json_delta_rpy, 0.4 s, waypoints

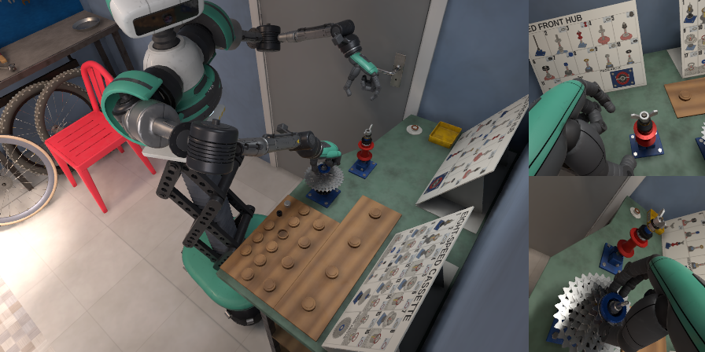R 443 -4 143, 1 1 -100, 56 83 1, 42, tips 15 19 124, 24 75 125, 6 77 126, -10 40 65, -22 39 60. L 526 214 271, -8 -42 -90, -98 19 -1, 40, tips 15 -9 117, 15 -85 118, 6 -43 75, -9 -40 66, -21 -39 60. Base. Camera 567 -792 995, -26 62 -74, 95 28 -10

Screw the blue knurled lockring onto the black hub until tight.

{"right": {"position": {"x": 1.6, "y": -0.3, "z": 0.7}, "rotation": {"roll": 0.0, "pitch": -0.3, "yaw": 18.4}, "grip": 0.45, "thumb": {"thumb_x": -0.3, "thumb_y": -2.3, "thumb_z": 0.4}, "index": {"index_x": 0.1, "index_y": 0.6, "index_z": 0.1}, "middle": {"middle_x": 0.2, "middle_y": -1.3, "middle_z": 0.0}, "ring": {"ring_x": -0.1, "ring_y": 0.1, "ring_z": 0.5}, "little": {"little_x": 0.1, "little_y": 0.1, "little_z": 0.5}}, "left": {"position": {"x": -0.3, "y": -0.3, "z": 0.1}, "thumb": {"thumb_x": 0.5, "thumb_y": -0.5, "thumb_z": 0.0}, "index": {"index_x": 0.4, "index_y": 0.5, "index_z": -0.5}, "middle": {"middle_x": 0.0, "middle_y": 0.0, "middle_z": -0.1}, "ring": {"ring_x": 0.0, "ring_y": 0.0, "ring_z": -0.9}, "little": {"little_x": 0.2, "little_y": 0.1, "little_z": 0.0}}}
